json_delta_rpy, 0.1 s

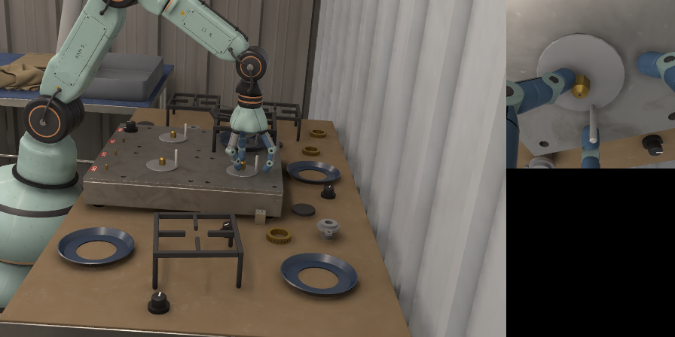R 449 -47 103, 0 0 -100, 74 67 0, 68, tips 0 -23 147, 44 25 147, -46 26 147. Base. Camera 451 -1466 659, 1 93 -37, 100 2 7

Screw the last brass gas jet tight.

{"arm": {"position": {"x": 1.6, "y": -1.6, "z": -0.3}, "rotation": {"roll": -0.1, "pitch": 0.0, "yaw": -12.0}, "grip": 0.49, "thumb": {"thumb_x": 0.0, "thumb_y": 1.6, "thumb_z": -0.4}, "index": {"index_x": 0.9, "index_y": 0.5, "index_z": -0.1}}}
